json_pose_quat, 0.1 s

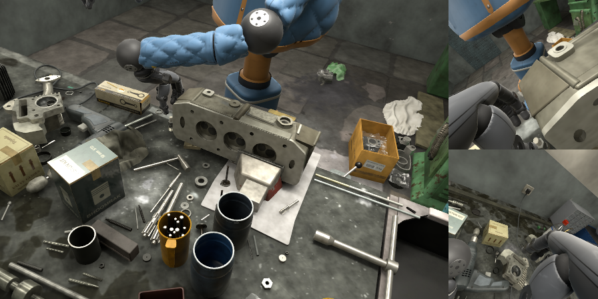R 524 79 366, 0 0 -100, 100 0 0, 96, tips 17 -13 122, 29 106 124, 6 107 125, -18 107 121. L 419 162 90, -6 7 -100, 82 58 -1, 35, tips 17 -21 123, 26 -72 125, 6 -72 125, -13 -40 67. Camera 712 892 647, -42 -61 -68, -87 49 9
{"right": {"position": [0.524, 0.079, 0.366], "rotation": [0.000, 0.707, 0.707, -0.001], "gripper": 0.096, "thumb": [0.017, -0.013, 0.122], "index": [0.029, 0.106, 0.124], "middle": [0.006, 0.107, 0.125], "ring": [-0.018, 0.107, 0.121]}, "left": {"position": [0.419, 0.162, 0.090], "rotation": [0.042, -0.458, -0.888, -0.017], "gripper": 0.035, "thumb": [0.017, -0.021, 0.123], "index": [0.026, -0.072, 0.125], "middle": [0.006, -0.072, 0.125], "ring": [-0.013, -0.040, 0.067]}}

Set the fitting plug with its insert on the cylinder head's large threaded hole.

{"left": {"position": [0.419, 0.162, 0.074], "rotation": [0.041, -0.459, -0.888, -0.018], "index": [0.025, -0.072, 0.125], "middle": [0.006, -0.073, 0.125], "ring": [-0.013, -0.041, 0.066]}}
